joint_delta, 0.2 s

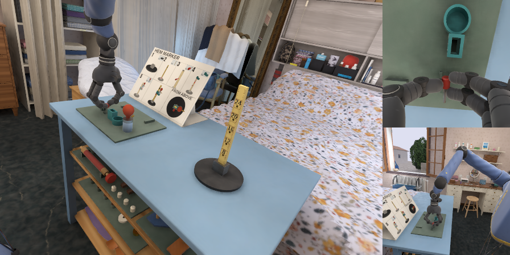R joints 120 -9 -119 102 -49 22 -1, 596 268 42, -1 3 -100, -92 -39 -1, 6, tips 0 -17 158, 15 14 160, -15 11 160. Torso joints 502. Base. Camera 487 -648 422, 46 78 -43, 89 -43 18

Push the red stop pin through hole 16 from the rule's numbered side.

R510503506501497511500494t500503498i500497498m500498499 T499
